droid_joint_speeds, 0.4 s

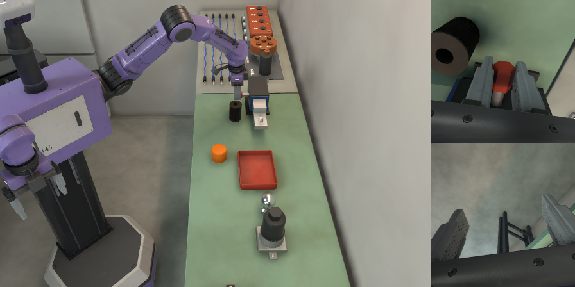R joints 150 48 61 115 -12 -113 94, 386 -175 306, 0 0 -100, 0 100 0, 94. L joints 145 33 -69 93 47 -54 -35, 223 705 76, 4 4 -100, -71 71 0, 27. Torso joints 729. Base. Camera 1095 -284 1044, -52 51 -69, 71 71 -1

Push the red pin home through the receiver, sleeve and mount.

[0.00, 0.00, 0.00, 0.00, 0.00, 0.00, 0.00, 0.00, -0.09, 0.09, 0.08, -0.24, -0.01, -0.11, 0.15, 1.00, 0.000, 0.000, 0.000, 0.000]
